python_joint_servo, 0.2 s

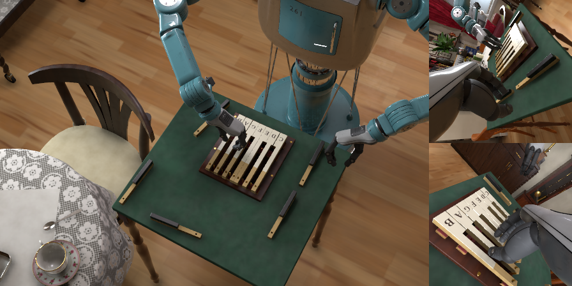R joints 89 26 -94 75 111 -52 -54, 545 -50 869, 5 0 -100, -3 100 0, 22, tips 15 28 124, 21 65 125, 4 65 126. L joints 36 70 -33 120 81 -47 -42, 482 267 919, 40 2 -91, -31 94 -11, 22, tips 15 -28 124, 21 -66 125, 5 -65 125. Torso joints 271. Base. Camera 1291 390 2406, -41 -27 -87, -49 87 -4
right.servo_j([1.559, 0.446, -1.649, 1.308, 1.941, -0.907, -0.947])
right.gripper.move(0.022)
right.move_thumb(0.015, 0.028, 0.124)
right.move_index(0.021, 0.065, 0.125)
right.move_middle(0.004, 0.065, 0.126)
left.servo_j([0.620, 1.226, -0.568, 2.093, 1.407, -0.818, -0.736])
left.gripper.move(0.022)
left.move_thumb(0.015, -0.028, 0.124)
left.move_index(0.021, -0.066, 0.125)
left.move_middle(0.005, -0.065, 0.125)
torso.move(0.271)
base.move(0.000, 0.000, 0.000)

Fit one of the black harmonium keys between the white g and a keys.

right.servo_j([1.609, 0.563, -1.688, 1.493, 1.888, -0.832, -0.832])
right.move_index(0.021, 0.066, 0.125)
left.servo_j([0.620, 1.225, -0.569, 2.095, 1.404, -0.819, -0.733])
